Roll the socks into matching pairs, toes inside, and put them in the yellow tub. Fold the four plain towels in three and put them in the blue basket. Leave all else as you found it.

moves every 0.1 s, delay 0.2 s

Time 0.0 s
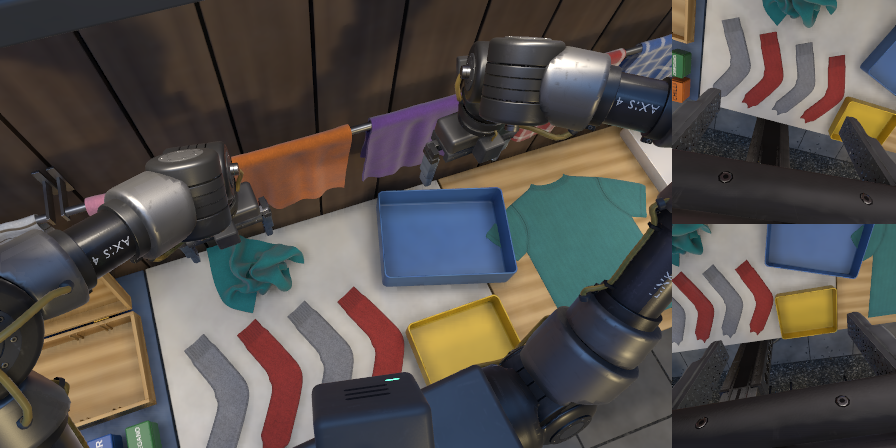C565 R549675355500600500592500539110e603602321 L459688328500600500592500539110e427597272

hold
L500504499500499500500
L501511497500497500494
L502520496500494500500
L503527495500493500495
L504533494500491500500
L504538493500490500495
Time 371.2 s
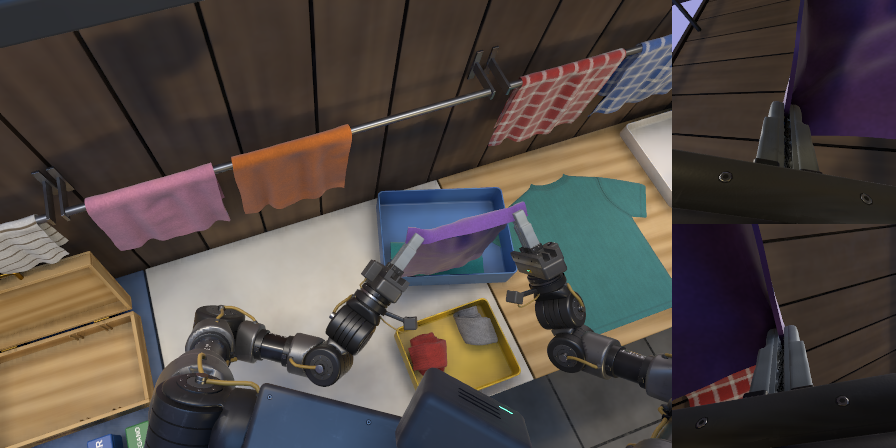C565 R588721358456454577512412454003e654715272 L540721345559470575487588545003e441754306

hold
hold
hold
hold
hold
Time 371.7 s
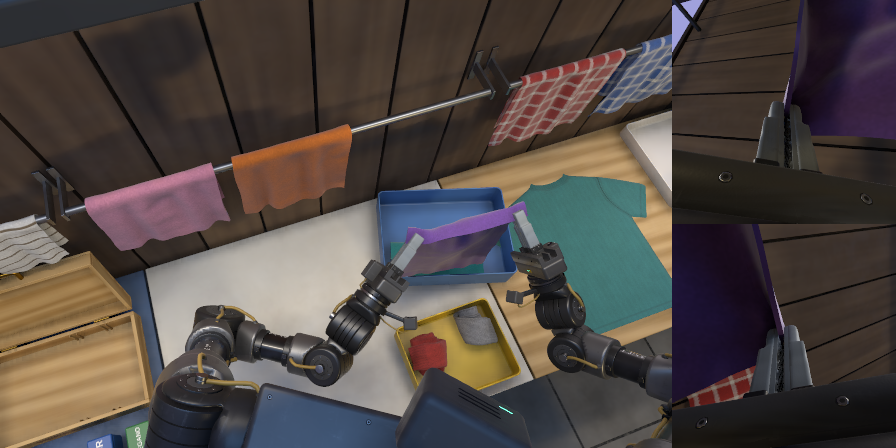C565 R588721358456454577512412454003e654715272 L540721345559470575487588545003e441754306

hold
hold
hold
hold
hold
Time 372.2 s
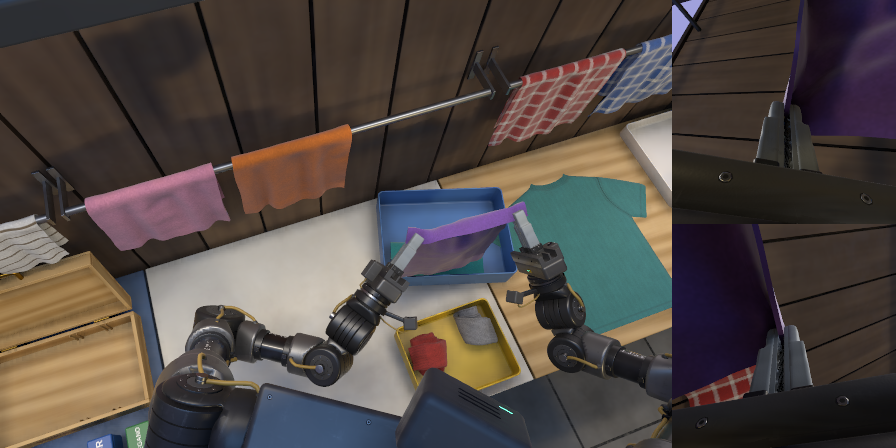C565 R588721358456454577512412454003e654715272 L540721345559470575487588545003e441754306

hold
hold
R499500500 L499500501
R497499500499501499500 L497499503500501499500
R495498500499502499500 L495498506500502499500
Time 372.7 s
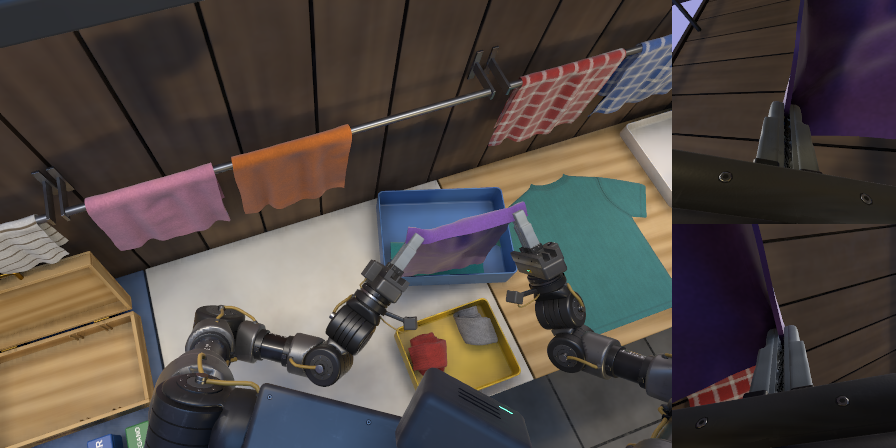C565 R588721358456454577512412454003e654715272 L540721345559470575487588545003e441754306

R492496500499504498500 L492496509499503498500
R489496500498505498500 L489495511499503498500
R487495499498506498500 L486495514499503497500
R485494499498506498500 L485494516499504497500
R484493499499507498500e492510503 L484493517499505497500
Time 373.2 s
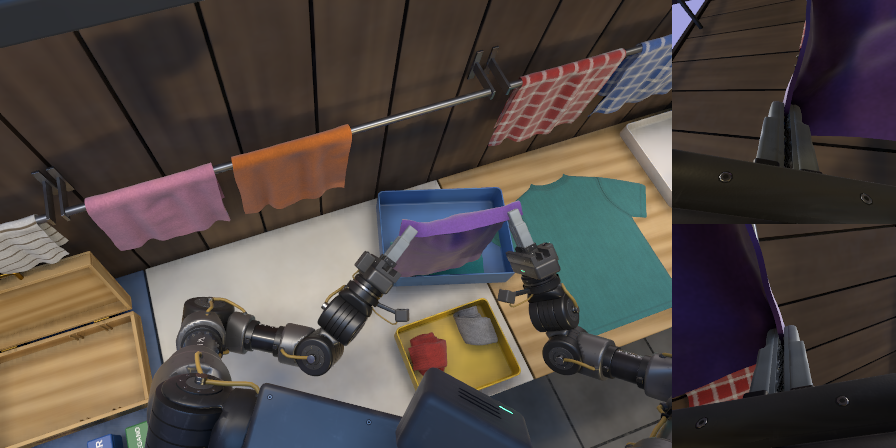C565 R585719358460457581508411456003e654715273 L536719349561469573491589545003e436751309

R484493499499508498500e490515501 L483493518499505497500
R484494499499508498500e488516502 L482493519499505496500
R484493499500508499500e485518502 L483493518500505496500
R484493499500508499500e484521501 L483493518500504496500
R485494499500508499500e483520502 L484494517499504497500
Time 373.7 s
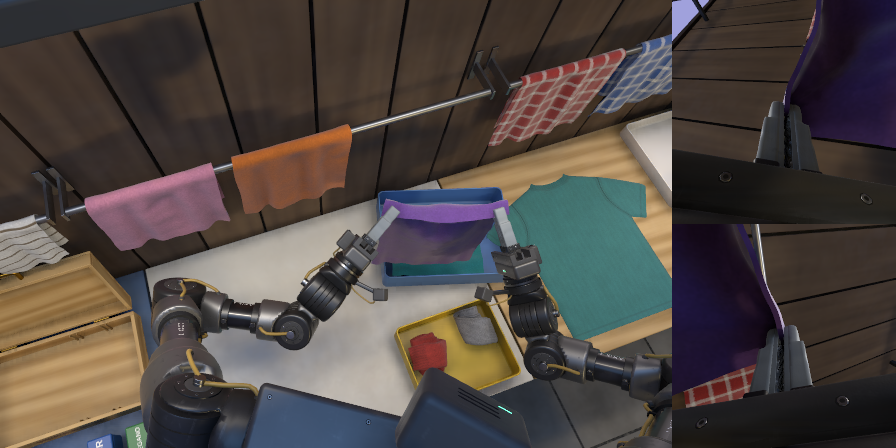C565 R577716358469459586499410457003e650720275 L528716358565466568500590544003e424742316

R487494499500507498500e484517502 L486494515499504497500
R489494499501506499500e485515501 L488494513500503497500
R491496499501505499500e487515499 L491496510500503498500
R494497499e490512499 L493497508
R496497499500502500500e494507499 L496498504500501499500
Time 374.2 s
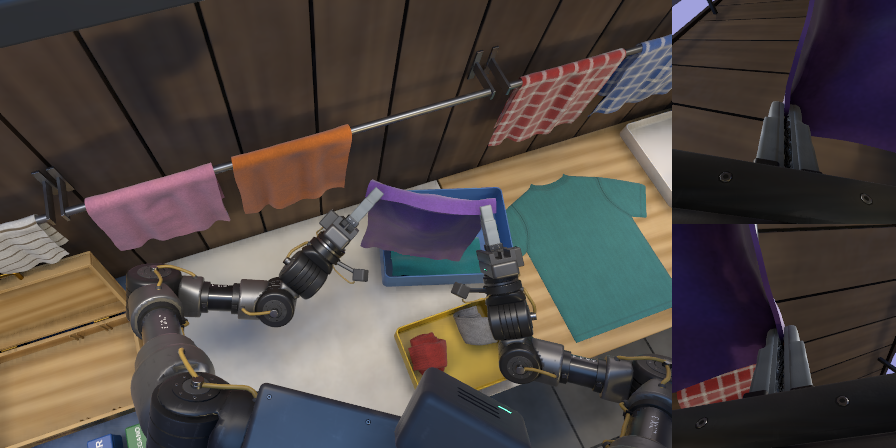C565 R570713357479460589492410457003e641729276 L521713366567463564508590543003e414733320

R499499499500501500500
hold
L500500500
hold
B500500501
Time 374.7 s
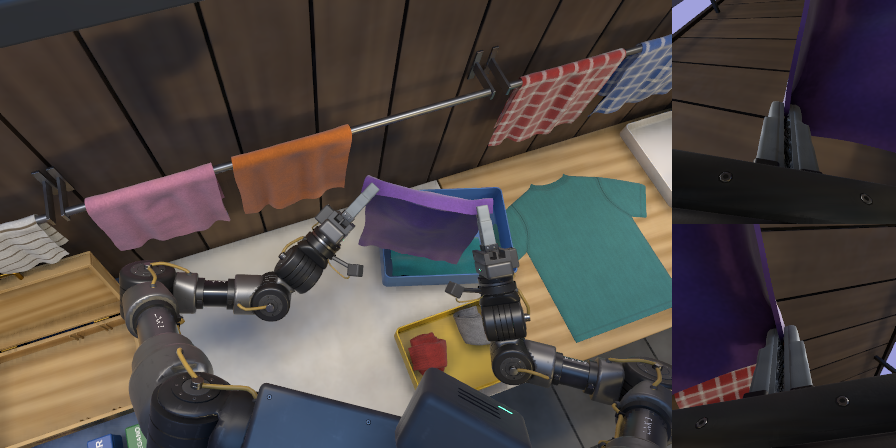C565 R569713357481459589491410457003e638733275 L520713368568463563509590543003e412731321

B500500509
B500500522
B500500537
R497499501 L497500500 B500500548
B500500559
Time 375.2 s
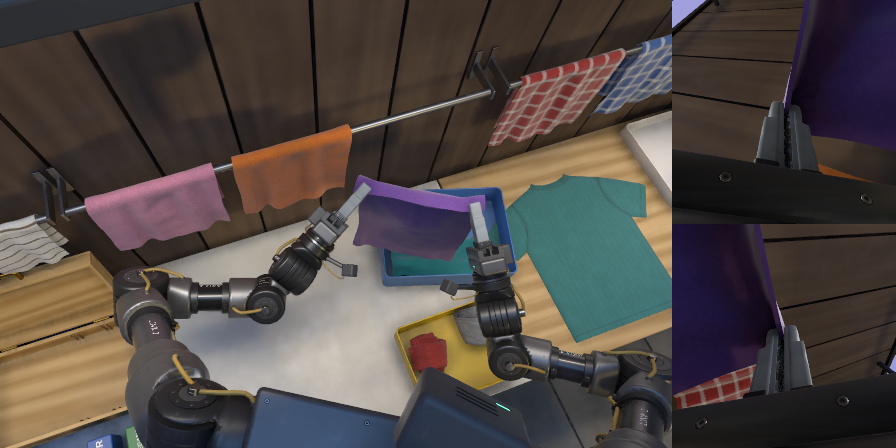C565 R563713359477459588493410457003e637733279 L514713368565463566507590543003e409731318

B500500565
L499499499 B500500570
R500500499 B500500572
B500500572
B500500569
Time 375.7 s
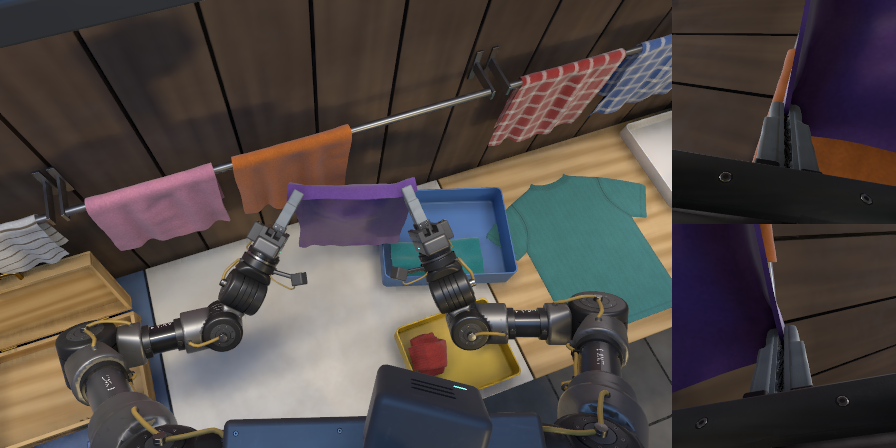C565 R526713368454459579504410456003e617733311 L476713363545463581496590544003e387731285

B500500563
B500500555
B500500544
L502500500 B500500532
R502500500 B500500519
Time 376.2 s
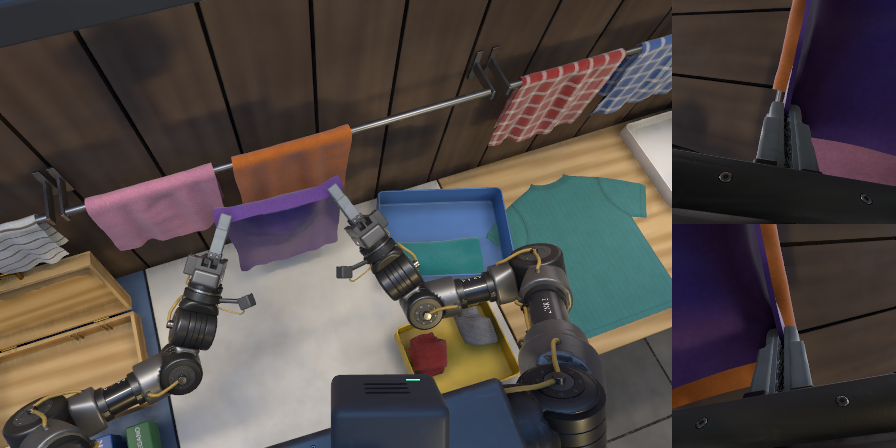C565 R494713367438459567514410459003e596733332 L446713351526463589486590542003e378731255

L502500501
R503500501
hold
hold
hold
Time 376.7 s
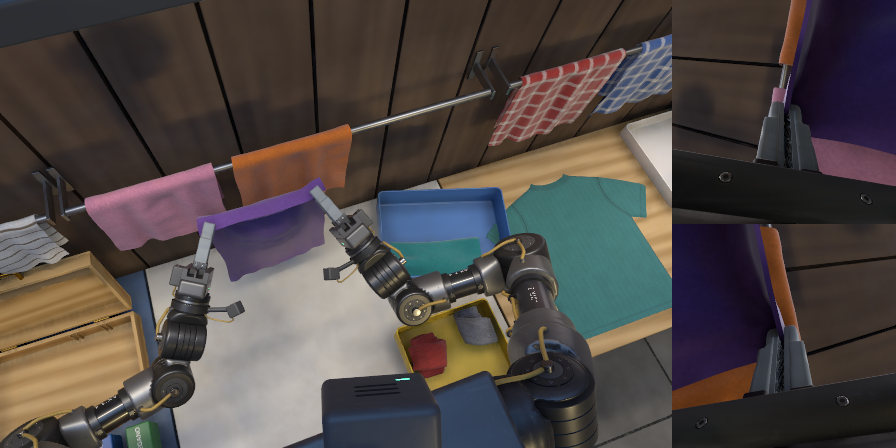C565 R490713366435459565516410459003e592733335 L443713348522463590484590541003e377731250

hold
hold
hold
hold
hold
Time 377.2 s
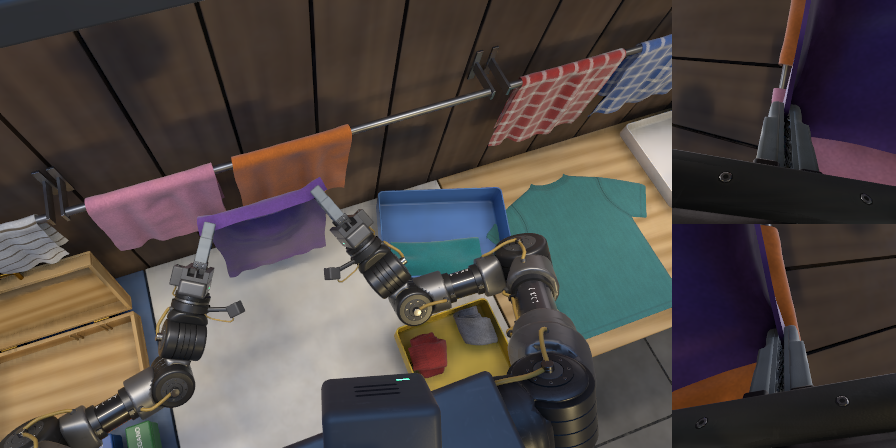C565 R490713366435459565515410459003e593733335 L443713348523463590485590541003e377731251

hold
hold
hold
hold
hold
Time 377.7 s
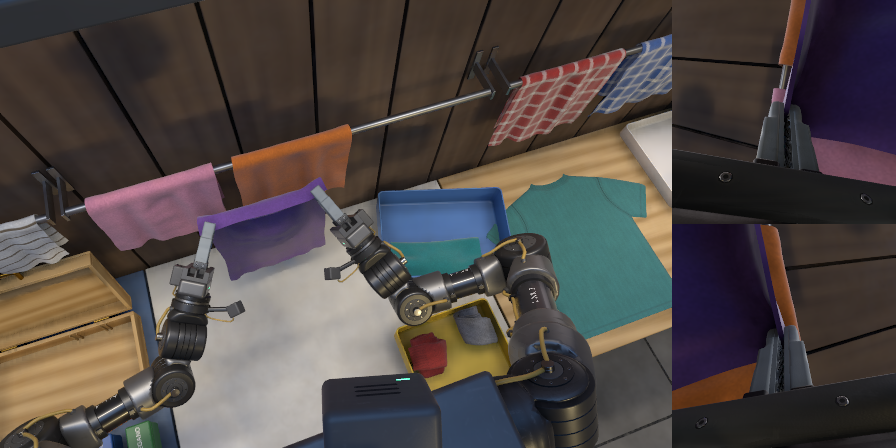C565 R490713366435459565515410459003e593733335 L443713348523463590485590541003e377731251

hold
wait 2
R499505500499499500500 L499505501499500500500
R499511501499498499500 L499511502498501500500
R498517502499498498500 L498517503498502500500
R497521503498497498500 L497521503497502499500
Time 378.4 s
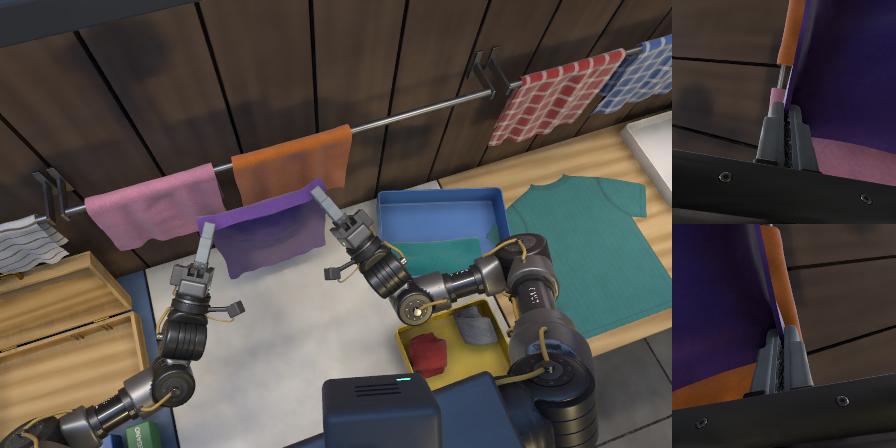C565 R490714367435460565516410460003e593733335 L442714349523463590485590540003e377731250

R496525503497496498500 L495525504496502499500
R496528503497496497500 L495527504495502499500
R496529503496496496500e501500500 L496528504495502500500
R496528503496496496500e501499501 L497528504495503500500
R497524502495496496500e502498501 L497525503495503499500
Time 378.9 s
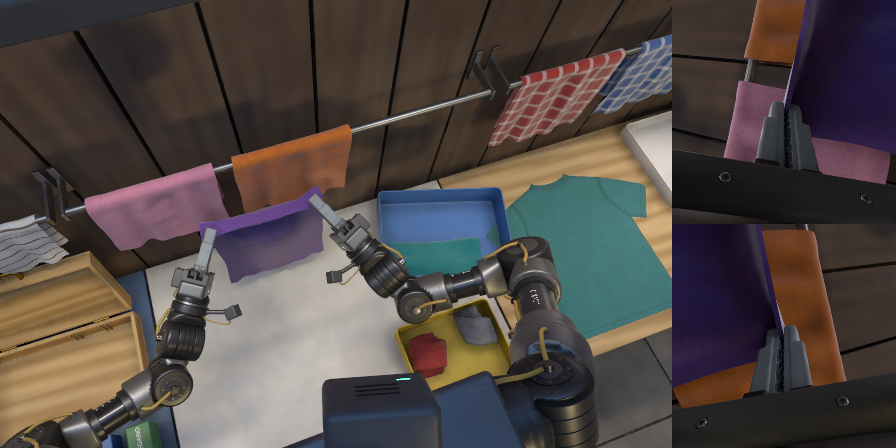C565 R488727368429466562514407465003e594734334 L440727351526469592487593535003e377732248

R498522501494497496500e504498500 L498522502494503499500
R500519498493497496500 L500518499493503499500
R501516496493497496500 L501515496493503499500
R503513493492496495500 L503513492491502498500
R505512491490496495500 L504513490490502497500
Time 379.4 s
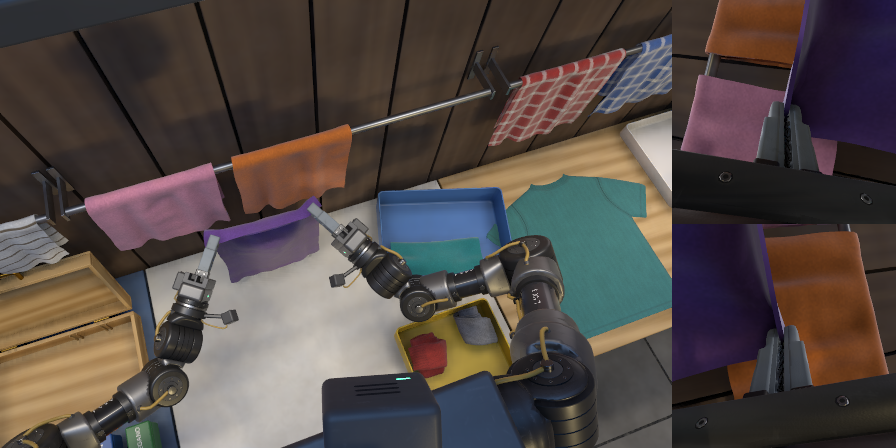C565 R487738368424477560509404475003e596733334 L440738351530478593491596526003e377732247

R506511488489496496500 L505512488489502496500e492492494
R506512486489496496500 L506512486488503496500
R506512486488496495500 L506512486487503496500
R506513486488496495500 L506514486487502496500
R506514486487496496500 L506514486487502495500
